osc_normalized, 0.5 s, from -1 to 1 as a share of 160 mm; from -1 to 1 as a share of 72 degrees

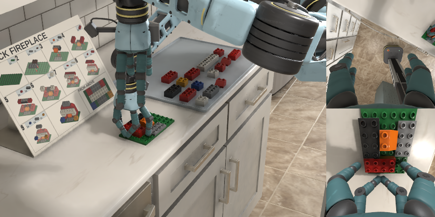R 529 -77 941, 0 1 -100, -89 45 0, 83, tips 18 -50 131, 19 50 131, -19 5 131, -19 -5 131. L 452 291 1274, 0 0 -100, 0 -100 0, 112, tips 19 66 131, 19 -66 131, -19 -66 131, -19 66 131. Base. Camera 315 1206 1726, 8 -87 -48, -100 -8 -1

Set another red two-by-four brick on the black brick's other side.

[-0.060, -0.107, 0.173, -0.001, 0.001, 0.024, -0.46, 0.000, 0.000, 0.000, 0.000, 0.000, 0.000, 0.000, 0.000, 0.000, 0.000, 0.000, 0.000, 0.000, 0.000, 0.000, 0.000, 0.000, 0.000, -1.00, 0.000, 0.000, 0.000, 0.000, 0.000, 0.000, 0.000, 0.000, 0.000, 0.000, 0.000, 0.000, 0.000, 0.000, 0.000]
